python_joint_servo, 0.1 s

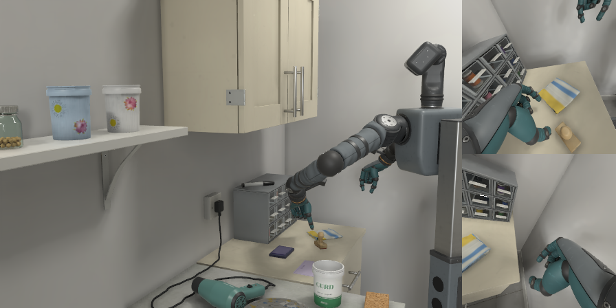R joints 59 28 -82 124 28 -85 84, 379 26 173, -3 17 -98, 99 17 0, 20, tips 15 23 124, 15 71 126, 6 43 75, -10 40 66, -21 39 60. L joints -51 64 23 103 107 -38 -38, 296 336 81, -7 -31 -95, -95 32 -3, 36, tips 16 -14 124, 21 -88 126, 6 -44 75, -10 -40 66, -21 -39 59. Torso joints 817. Camera -1285 1165 621, 94 -30 -15, -31 -95 -1
right.servo_j([1.024, 0.495, -1.424, 2.172, 0.483, -1.476, 1.472])
right.gripper.move(0.020)
right.move_thumb(0.015, 0.023, 0.124)
right.move_index(0.015, 0.071, 0.126)
right.move_middle(0.006, 0.043, 0.075)
right.move_ring(-0.010, 0.040, 0.066)
right.move_little(-0.021, 0.039, 0.060)
left.servo_j([-0.889, 1.109, 0.410, 1.801, 1.872, -0.666, -0.666])
left.gripper.move(0.036)
left.move_thumb(0.016, -0.014, 0.124)
left.move_index(0.021, -0.088, 0.126)
left.move_middle(0.006, -0.044, 0.075)
left.move_ring(-0.010, -0.040, 0.066)
left.move_little(-0.021, -0.039, 0.059)
torso.move(0.817)

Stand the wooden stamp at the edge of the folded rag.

right.servo_j([1.025, 0.495, -1.423, 2.173, 0.484, -1.477, 1.471])
right.move_index(0.015, 0.071, 0.125)
right.move_middle(0.006, 0.044, 0.075)
right.move_little(-0.021, 0.039, 0.059)
left.servo_j([-0.932, 0.971, 0.493, 1.794, 1.878, -0.732, -0.648])
left.gripper.move(0.037)
left.move_index(0.020, -0.088, 0.126)
left.move_middle(0.006, -0.044, 0.074)
left.move_ring(-0.010, -0.041, 0.067)
left.move_little(-0.021, -0.038, 0.059)
